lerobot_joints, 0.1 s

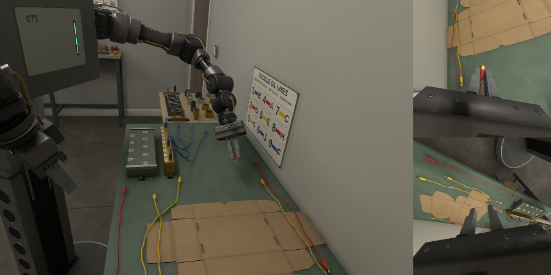R joints 122 66 -123 125 -56 13 81, 442 -324 1188, 14 38 -91, -94 34 0, 26. L joints 75 42 -102 83 -24 0 40, 660 219 1014, 45 -51 -73, -89 -17 -42, 11. Torso joints 921. Base. Camera 791 -626 1496, -25 86 -44, 94 32 9
{"right_j1.pos": 121.8, "right_j2.pos": 65.9, "right_j3.pos": -123.4, "right_j4.pos": 125.4, "right_j5.pos": -55.6, "right_j6.pos": 12.6, "right_j7.pos": 80.9, "right_grip.pos": 23, "left_j1.pos": 74.7, "left_j2.pos": 41.9, "left_j3.pos": -102.0, "left_j4.pos": 82.7, "left_j5.pos": -24.3, "left_j6.pos": -0.3, "left_j7.pos": 39.6, "left_grip.pos": 10, "t1.pos": 921.1, "forward.pos": 0.0, "left.pos": 0.0, "turn_left.pos": 0.0}

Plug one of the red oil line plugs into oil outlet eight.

{"right_j1.pos": 121.9, "right_j2.pos": 65.9, "right_j3.pos": -123.4, "right_j4.pos": 125.5, "right_j5.pos": -55.6, "right_j6.pos": 12.6, "right_j7.pos": 81.0, "right_grip.pos": 23, "left_j1.pos": 78.5, "left_j2.pos": 44.8, "left_j3.pos": -105.7, "left_j4.pos": 90.4, "left_j5.pos": -24.7, "left_j6.pos": -0.7, "left_j7.pos": 24.1, "left_grip.pos": 0, "t1.pos": 921.1, "forward.pos": 0.0, "left.pos": 0.0, "turn_left.pos": 0.0}
